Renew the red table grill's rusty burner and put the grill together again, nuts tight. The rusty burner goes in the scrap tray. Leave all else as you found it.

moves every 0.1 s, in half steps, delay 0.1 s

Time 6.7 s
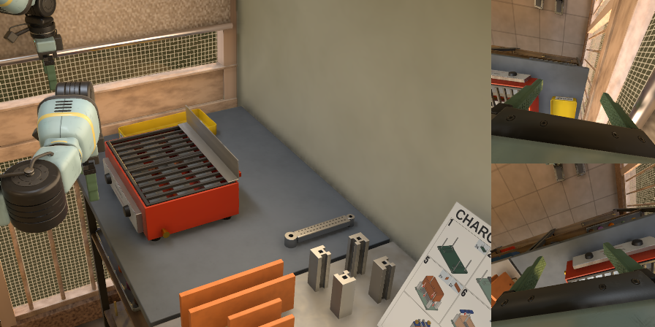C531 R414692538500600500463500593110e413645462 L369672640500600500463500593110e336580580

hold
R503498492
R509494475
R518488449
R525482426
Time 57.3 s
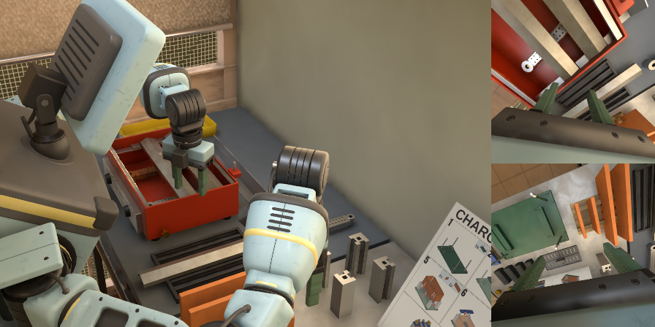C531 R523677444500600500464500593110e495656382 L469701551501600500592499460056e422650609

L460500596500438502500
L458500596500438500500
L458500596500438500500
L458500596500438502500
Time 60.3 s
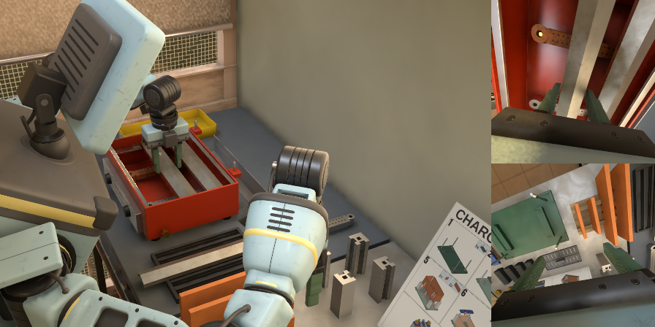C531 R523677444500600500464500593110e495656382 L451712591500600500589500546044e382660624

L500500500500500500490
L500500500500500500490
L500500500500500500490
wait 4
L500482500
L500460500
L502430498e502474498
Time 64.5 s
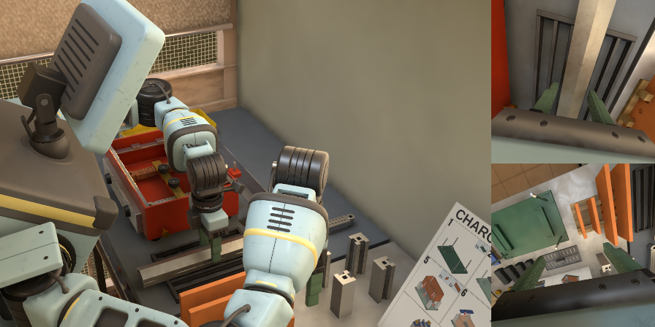C531 R523677444500600500464500593110e495656382 L483726522501600500546499411056e445664589

hold
hold
L500482500
L500462500
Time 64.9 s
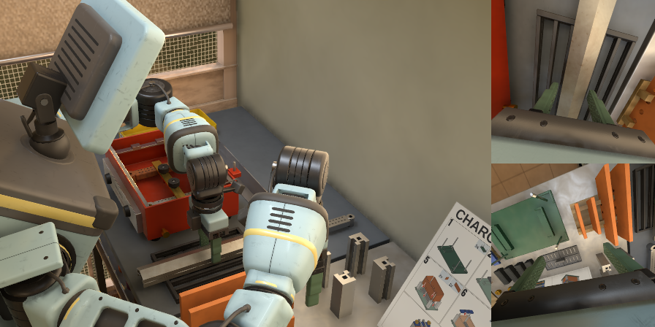C531 R523677444500600500464500593110e495656382 L483726522501600501546500411056e445664589

L500432500e496460502
Re500496502 L499412504500498500500e494446501
L495408525500486500500e482448516
Re498494496 L492418549500472500495e466456533
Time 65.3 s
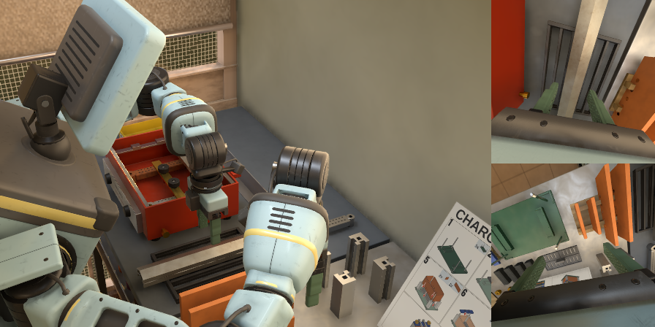C531 R523677444500600500464500593110e495656382 L483710523501600500548500412056e445656589

L486452576500456500500e450474553
L482480593498444500500
L479496604498440502500
L479500606500440502500
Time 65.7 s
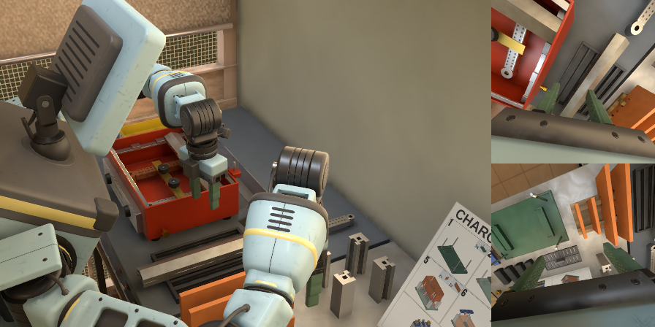C531 R523677444500600500464500593110e495655382 L479701540501600500575499434051e435650599

L479502604500438502500e427502556
L479500604500438500500e424498550
L479500604500440500500
L481502603500440500500
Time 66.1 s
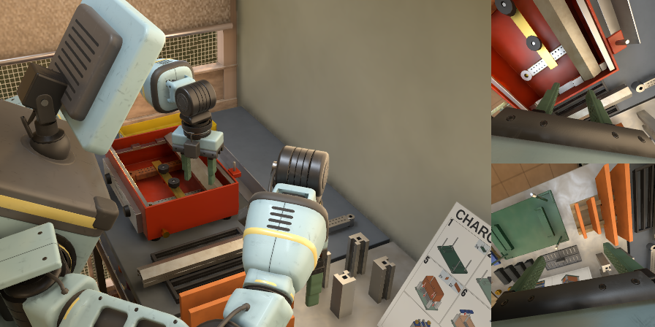C531 R523677444500600500464500593110e495655381 L475701562501600500596499474051e419651612

L481504605500438502500
L481500603500440502500
L481500601500442500500e436508522
L482500597500444500500e442504518
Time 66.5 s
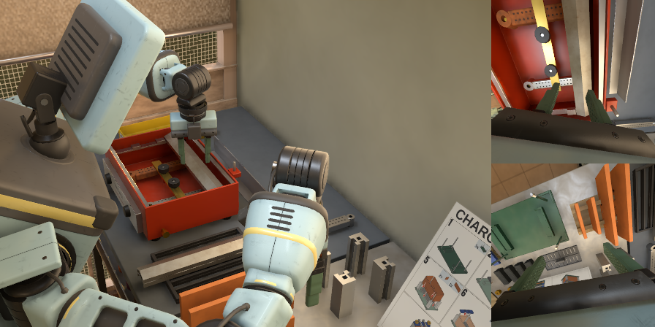C531 R523677444500600500464500593110e495655381 L470701585500600499598500518051e404654619

L485500574502456500500e457504512
L490500548502472500500e478500505
L497500523500486500500
hold
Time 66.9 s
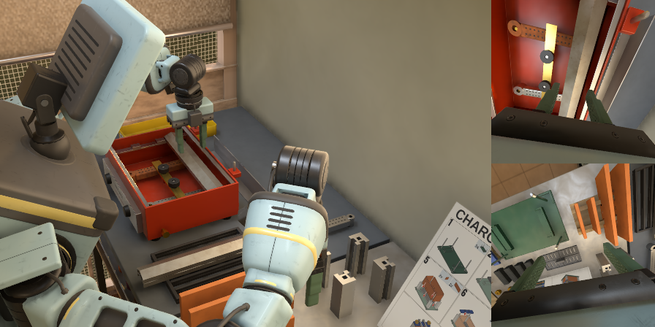C531 R523677444500600500464500593110e495655382 L467701599501600500589500546051e394655622

L500502500
hold
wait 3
L498514496
L495528495502500500500
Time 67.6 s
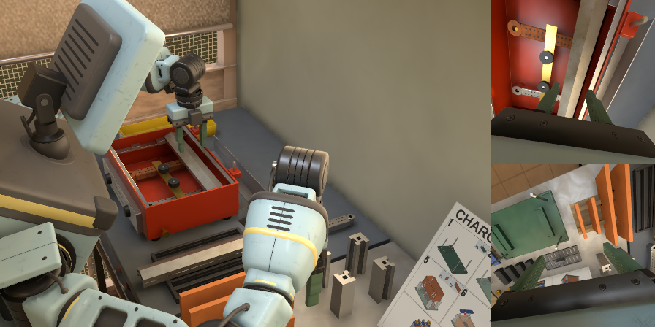C531 R523677444500600500464500593110e495655381 L467701599501600500589500546051e394655622

L496536499
L502536500
L502534502
L502528502
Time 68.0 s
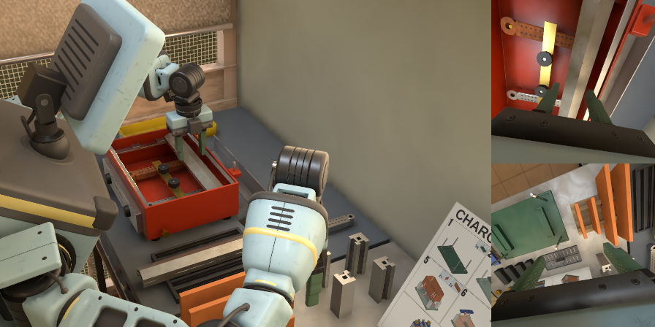C531 R523677444500600500464500593110e495655381 L466708599501600501589499546051e393657622

L500516500
hold
L502500500
L502500500500500500460
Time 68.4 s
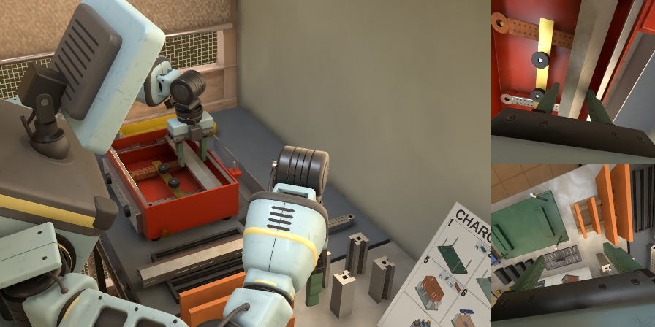C531 R523677444500600500464500593110e495655381 L467712599501600501589499546051e393659622

L500500500500500500460
L498500500500500500460
L498500500500500500490
L498500500500500500490
L498500500500500500490
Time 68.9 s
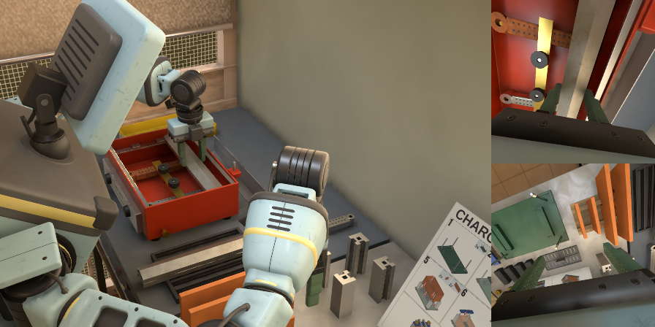C531 R523677444500600500464500593110e495655381 L467712599501600501589499546044e394659622

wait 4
L498482498
L500460498
L500430498
L503416492500496500500e511462493
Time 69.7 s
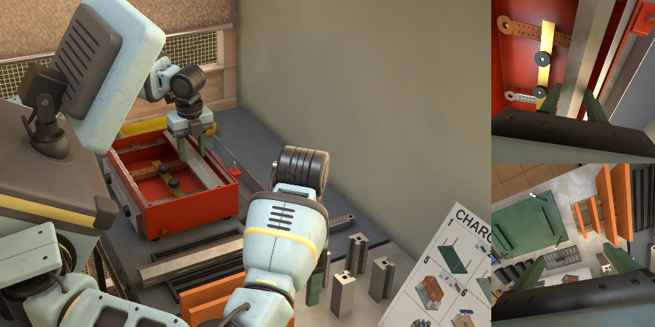C531 R523677445500600500464500593110e495655381 L467707599501600501589499546044e393658622

L507432463500478500500e525462489
L513464432500460500500
L516488409500448500500
L519500401498442500500
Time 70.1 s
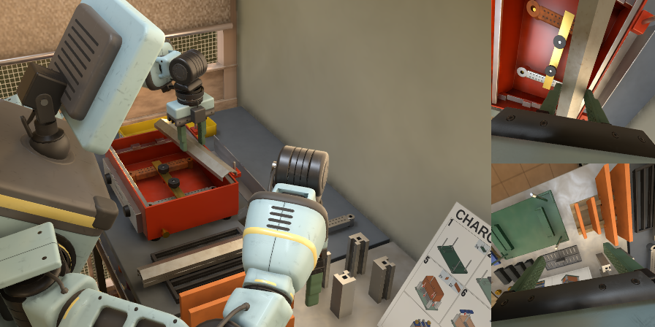C531 R523677444500600500464500593110e495655381 L469695589501600501577499564044e398651620

L521504396498440500500
L521504396498440500500e564476467
L519504397500440500500
L519504397500440500500
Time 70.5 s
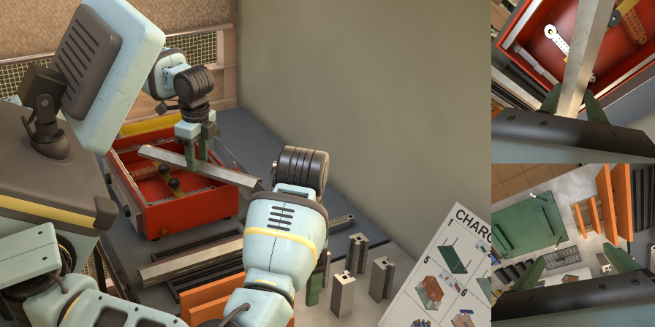C531 R523677444500600500464500593110e495655382 L474696566500600500542499591044e412648615

L519504397498440500500
L521504396498440500500e567476445
L521504398500440500500
L519506399500440498500
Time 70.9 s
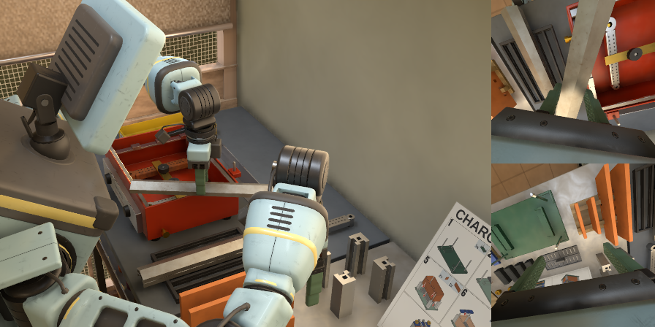C531 R523677444500600500464500593110e495655382 L478697544500600500499500600044e427643604

L517520401500442498500
L516538409500446500500
L512568438498462500500e542518454
L506590469498480500500
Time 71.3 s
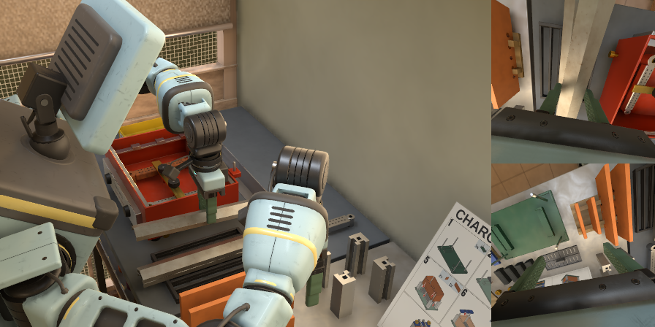C531 R523677444500600500464500593110e495655382 L482703524500600501459499591044e440641590

L501586492
L500566500
L500542500
L500526500
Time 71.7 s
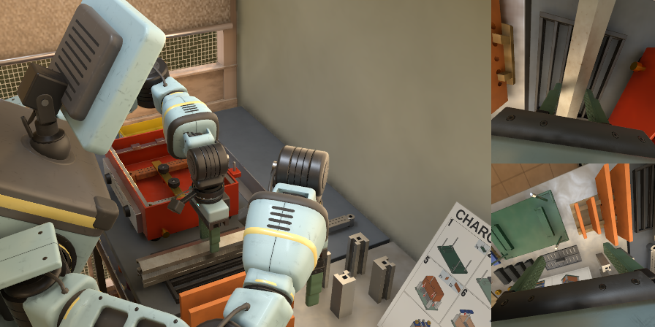C531 R523677444500600500464500593110e495655382 L483720522500600500454500589044e445649587

L500510500
hold
hold
L500506500500500500512
hold
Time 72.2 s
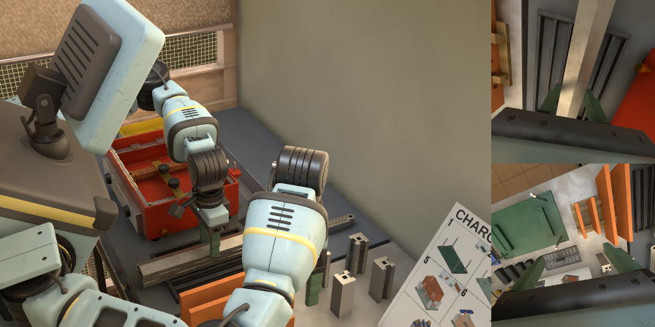C531 R523677444500600500464500593110e495655382 L483722522500600500454500589044e445651586

hold
hold
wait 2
L500482502
L500458502
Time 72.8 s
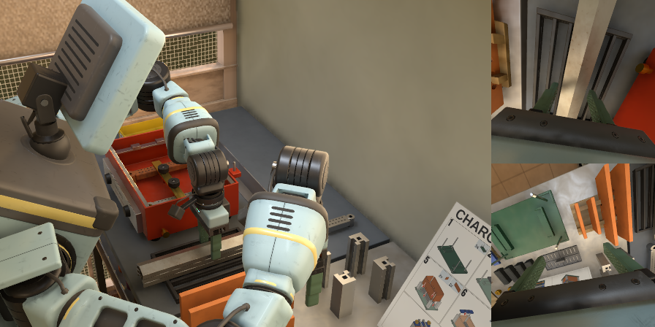C531 R523677444500600500464500593110e495655381 L483723522500600500454500589056e446651586

L498428502500504500500e486456504
L497410506500514500485
L493416521500538500500
L485442536500562500500
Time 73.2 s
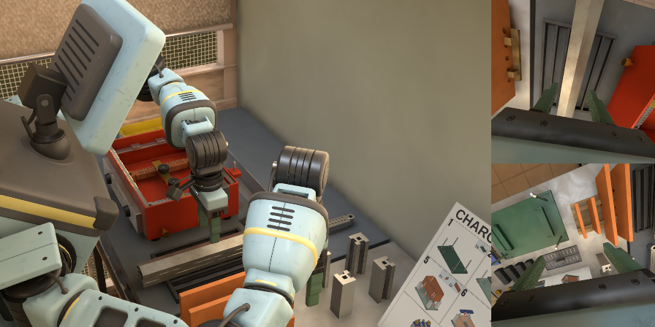C531 R523677444500600500464500593110e495655382 L483709522500600500458500591056e443644587

L480468547500580500500e465498543
L478488549500588500500e467506541
L478498549500590502500
L480500551500590502500
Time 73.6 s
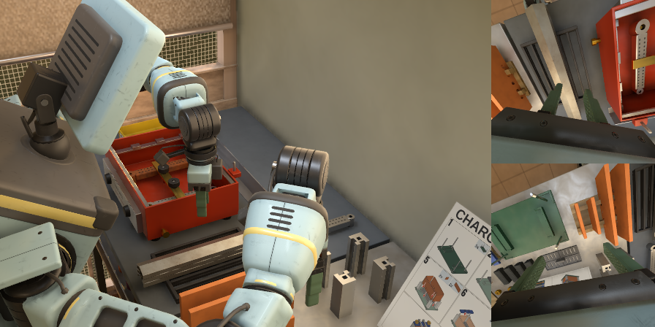C531 R523677444500600500464500593110e495655381 L479700531501600500511500599041e436643595

L480500551500588500500
L478500549502588500500e462512537
L478498549502590500500e460510535
L478498549500590500500e462514531
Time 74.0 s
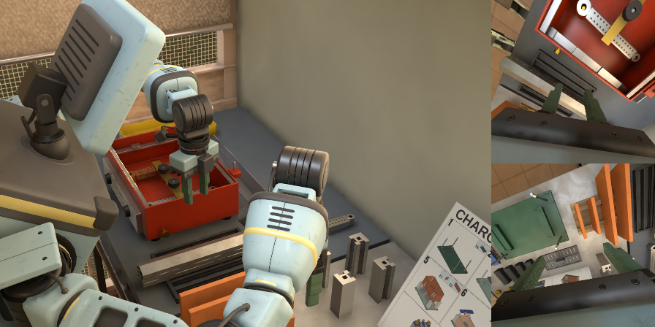C531 R523677444500600500464500593110e495655381 L474700542500600500570500572041e428647604

L478500551500590500500e458520534
L478500551500590500500e456516532
L480500549500590500500e457512528
L480498549502590500500
